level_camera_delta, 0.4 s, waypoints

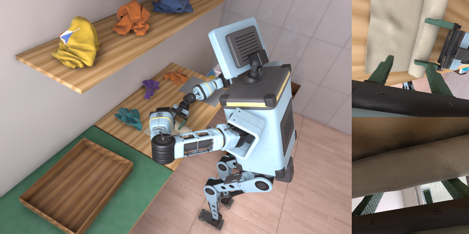R 87 1099 1068, -51 42 -75, 82 0 -57, 108. L 70 1030 986, 21 87 45, 49 -49 71, 65. Base. Camera 1149, 7 69 72, 99 -10 0

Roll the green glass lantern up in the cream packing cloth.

R591436603506499496500 L500500500500500500501 B500500500
